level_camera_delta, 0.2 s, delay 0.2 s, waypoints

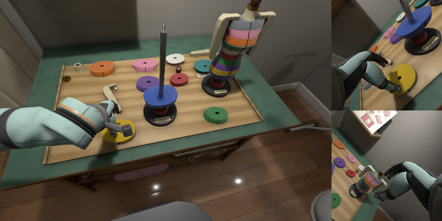R 286 44 310, -5 99 16, -32 -17 93, 51, tips 13 8 104, 18 71 105, 3 71 105. L -130 407 230, 7 100 3, 15 2 -99, 66, tips 12 0 105, 18 -78 105, 4 -78 105. Base. Head -14 43. Camera 507, 5 83 56, 100 -6 0

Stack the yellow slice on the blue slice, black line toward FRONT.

R500500500500500501501t500499500i500500500m500501500 L500518493497506507491t501498500i500502500m500502500 B500500501
